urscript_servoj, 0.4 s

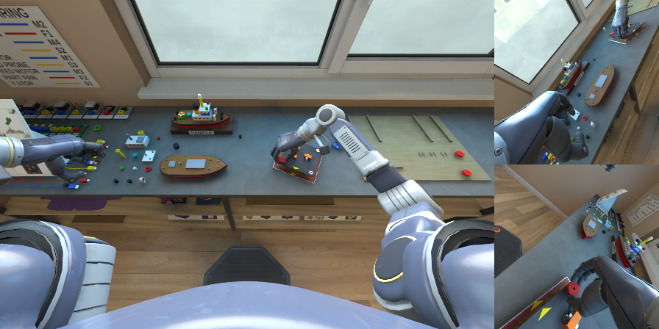R joints 43 55 -73 73 86 -80 -69, 500 -146 53, 0 0 -100, 0 100 0, 23, tips 15 28 124, 24 67 125, 6 66 125, -10 40 62, -21 39 55. L joints 102 64 -59 106 92 -94 -31, 344 420 232, 0 -1 -100, -88 48 0, 21, tips 17 -22 107, 17 -72 108, 6 -43 74, -10 -40 66, -21 -39 60. Torso joints 564. Base. Head 0 57. Camera 102 1 632, 54 0 -84, 0 -100 0
servoj([0.7527, 0.9658, -1.2684, 1.2705, 1.5026, -1.3890, -1.2078]) # right
rq_move(193) # right
set_thumb([0.015, 0.028, 0.124]) # right
set_index([0.024, 0.067, 0.125]) # right
set_middle([0.006, 0.066, 0.125]) # right
set_ring([-0.010, 0.040, 0.062]) # right
set_little([-0.021, 0.039, 0.055]) # right
servoj([1.7846, 1.1149, -1.0284, 1.8538, 1.5999, -1.6373, -0.5409]) # left
rq_move(201) # left
set_thumb([0.017, -0.022, 0.107]) # left
set_index([0.017, -0.072, 0.108]) # left
set_middle([0.006, -0.043, 0.074]) # left
set_ring([-0.010, -0.040, 0.066]) # left
set_little([-0.021, -0.039, 0.060]) # left
set_torso([0.564])
set_base([0.000, 0.000, 0.0000])
set_head([-0.0002, 1.0004])

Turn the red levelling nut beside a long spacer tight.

servoj([0.9705, 0.7562, -1.3763, 1.6749, 0.8673, -1.1487, -0.1761]) # right
rq_move(233) # right
set_thumb([0.017, 0.037, 0.122]) # right
set_index([0.023, 0.062, 0.124]) # right
set_middle([0.006, 0.061, 0.123]) # right
set_ring([-0.010, 0.041, 0.058]) # right
set_little([-0.021, 0.040, 0.052]) # right
servoj([1.7837, 1.1125, -1.0315, 1.8526, 1.5961, -1.6351, -0.5428]) # left
rq_move(200) # left
set_middle([0.006, -0.043, 0.075]) # left
set_ring([-0.010, -0.041, 0.067]) # left
set_little([-0.021, -0.038, 0.059]) # left
set_torso([0.566])
